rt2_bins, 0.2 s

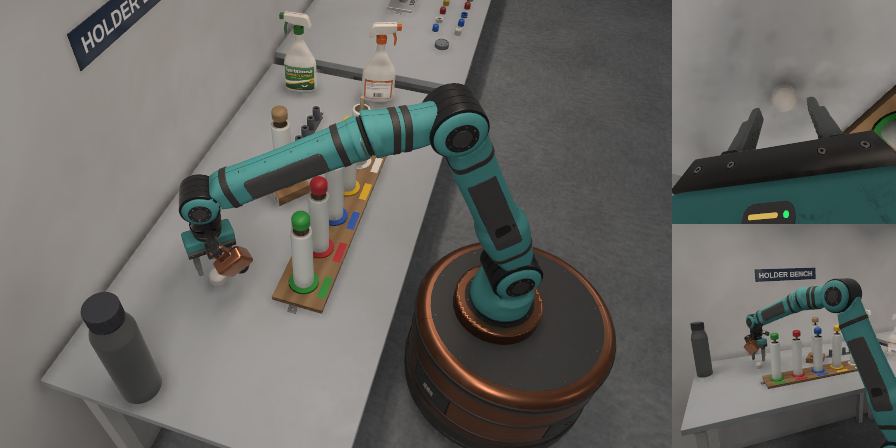R 783 318 60, 0 0 -100, -77 -63 0, 62. Base. Camera 304 1065 1145, 16 -65 -74, -97 -25 1

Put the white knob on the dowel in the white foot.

0 128 128 111 128 128 128 111 128 128 128
